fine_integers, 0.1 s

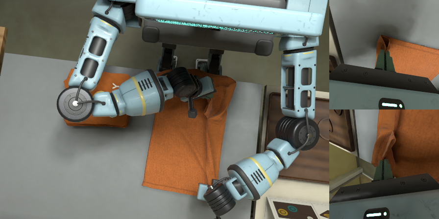R 280 57 877, -1 52 -85, 36 -79 -49, 2. L 607 106 851, 0 5 -100, -6 -100 -5, 2. Base. Camera 476 -81 2002, -11 -1 -99, -12 99 0
27969,5687,87722,-25530,-4746,-1188,236,60679,10592,85086,-30922,950,50,247,0,0,0

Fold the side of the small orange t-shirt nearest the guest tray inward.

28186,4689,86012,-25410,-4456,-1148,3,60774,9778,84186,-30761,930,50,0,10,-3,4
